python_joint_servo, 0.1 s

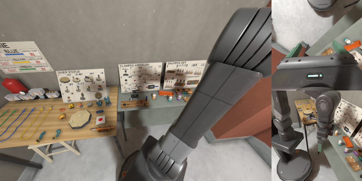R joints 7 21 88 0 71 -8, 483 -115 244, 0 0 -100, -3 100 0, 110. Torso joints 433. Base. Head 36 42. Camera -102 49 681, 59 44 -67, 59 -80 0
arm.servo_j([0.115, 0.370, 1.532, -0.001, 1.243, -0.143])
arm.gripper.move(0.110)
torso.move(0.433)
base.move(0.000, 0.000, 0.000)
head.move(0.636, 0.738)

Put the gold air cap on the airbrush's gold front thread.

arm.servo_j([0.031, 0.341, 1.590, 0.000, 1.214, -0.119])
